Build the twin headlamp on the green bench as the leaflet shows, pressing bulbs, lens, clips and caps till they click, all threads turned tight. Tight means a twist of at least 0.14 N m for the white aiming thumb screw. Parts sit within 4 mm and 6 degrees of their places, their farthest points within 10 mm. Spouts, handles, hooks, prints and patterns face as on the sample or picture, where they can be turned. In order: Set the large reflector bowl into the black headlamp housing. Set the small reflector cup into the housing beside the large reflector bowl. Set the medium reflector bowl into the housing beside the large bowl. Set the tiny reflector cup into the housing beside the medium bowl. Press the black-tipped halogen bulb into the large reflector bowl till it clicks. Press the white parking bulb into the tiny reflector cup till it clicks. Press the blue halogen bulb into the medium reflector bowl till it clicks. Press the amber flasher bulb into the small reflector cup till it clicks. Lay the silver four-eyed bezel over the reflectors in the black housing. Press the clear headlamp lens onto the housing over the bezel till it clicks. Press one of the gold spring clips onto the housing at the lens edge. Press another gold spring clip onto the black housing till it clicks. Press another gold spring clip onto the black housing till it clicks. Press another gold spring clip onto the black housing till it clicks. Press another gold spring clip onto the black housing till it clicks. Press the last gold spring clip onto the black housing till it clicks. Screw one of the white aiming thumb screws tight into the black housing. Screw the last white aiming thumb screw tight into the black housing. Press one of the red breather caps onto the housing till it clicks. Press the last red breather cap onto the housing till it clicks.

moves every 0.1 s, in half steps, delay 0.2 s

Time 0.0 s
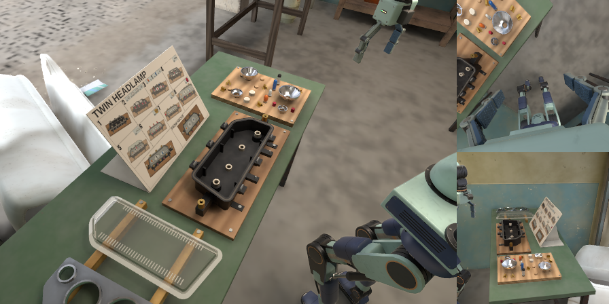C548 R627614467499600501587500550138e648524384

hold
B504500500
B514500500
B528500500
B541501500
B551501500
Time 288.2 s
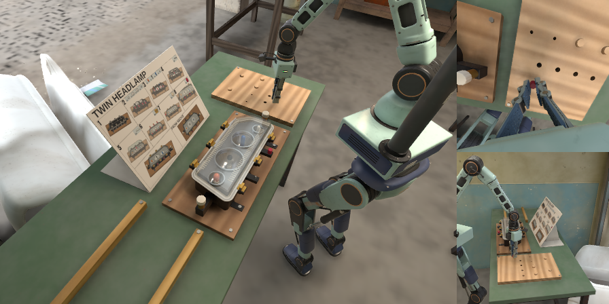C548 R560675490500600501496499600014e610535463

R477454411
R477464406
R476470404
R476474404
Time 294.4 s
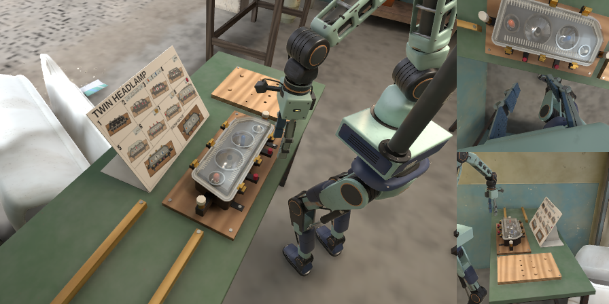C548 R547641389499600499497501600070e614527426

hold
hold
hold
hold
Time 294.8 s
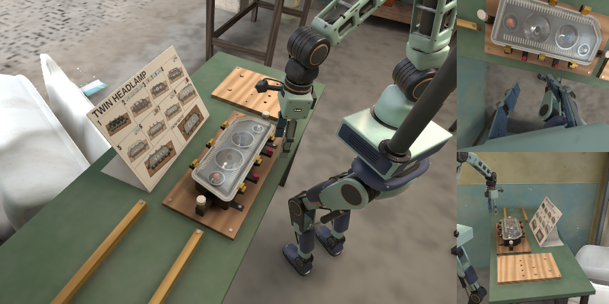C548 R547641389500600499497501600070e613527426

hold
hold
hold
hold
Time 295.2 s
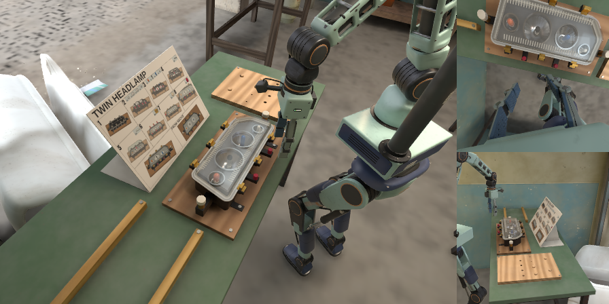C548 R547641389500600499497501600070e613527426

hold
hold
hold
hold
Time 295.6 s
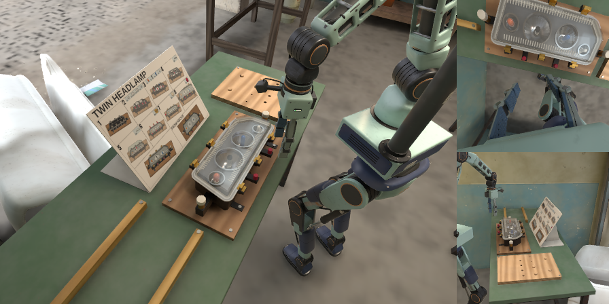C548 R547641389500600499497501600070e613527426

done
